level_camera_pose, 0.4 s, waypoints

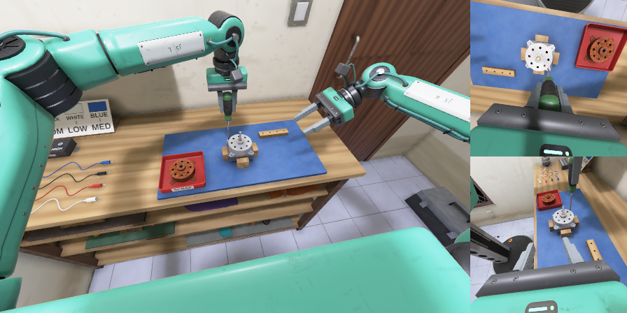R 210 347 420, -80 58 -15, -18 0 98, 58. L -25 331 486, 0 100 0, -99 0 -13, 29. Base. Head -10 50. Camera 548, 0 77 64, 100 0 0
R552587355420558485482500598058 L494583371500600500401500487029 B500500500 E500500

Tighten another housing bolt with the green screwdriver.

L494581371500600499403500476000
